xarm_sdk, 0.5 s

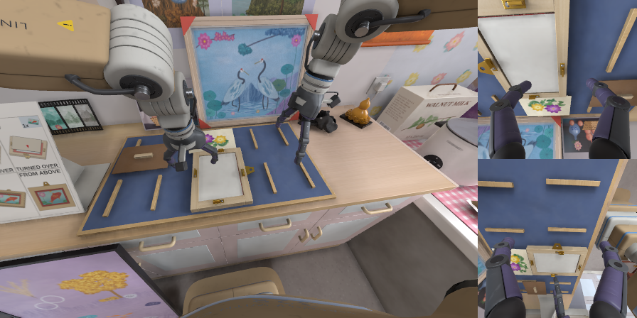R 436 -210 145, 0 17 -98, -100 2 0, 126, tips 0 -79 143, 0 79 144. L 439 59 97, 24 -1 -97, 2 100 0, 92, tips 0 56 146, 0 -52 147. Base. Head -10 47. Camera 115 -14 443, 67 -12 -73, -17 -99 0
right.set_servo_cartesian([436.1, -209.6, 145.1, -180.0, 10.1, -91.1])
right.set_gripper_position(850)
right.move_thumb(0.0, -78.8, 143.5)
right.move_index(0.0, 78.8, 143.9)
left.set_servo_cartesian([439.0, 58.7, 96.8, -179.9, 13.8, 178.8])
left.set_gripper_position(618)
left.move_thumb(0.0, 56.5, 146.5)
left.move_index(0.0, -51.7, 146.8)
base.move(0.0, 0.0, 0.0)
head.move(-9.8, 47.0)

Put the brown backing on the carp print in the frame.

right.set_servo_cartesian([435.8, -209.6, 145.4, -180.0, 10.0, -91.1])
right.move_thumb(0.0, -78.3, 144.3)
right.move_index(0.0, 79.3, 143.3)
left.set_servo_cartesian([500.7, 160.4, 96.3, -180.1, 15.8, 179.1])
left.set_gripper_position(486)
left.move_thumb(0.0, 48.7, 146.5)
left.move_index(0.0, -35.9, 145.8)
base.move(0.2, 0.2, 0.0)
